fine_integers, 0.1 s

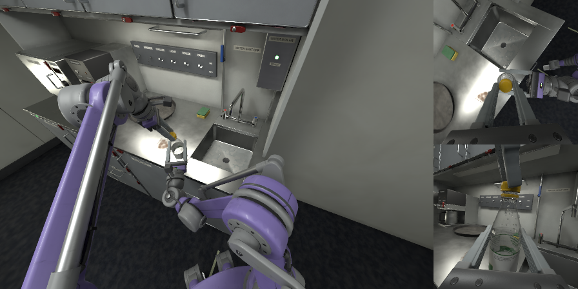R 514 -26 154, 94 -26 21, -27 -96 1, 58. L 480 -12 246, 16 -34 -92, -98 7 -20, 30. Camera 32 -29 638, 63 -25 -74, -37 -93 0
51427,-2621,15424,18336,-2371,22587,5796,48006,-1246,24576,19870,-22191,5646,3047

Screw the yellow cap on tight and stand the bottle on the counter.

51392,-2649,15477,18311,-2383,22630,5348,48080,-1335,24396,15573,-25622,4752,0
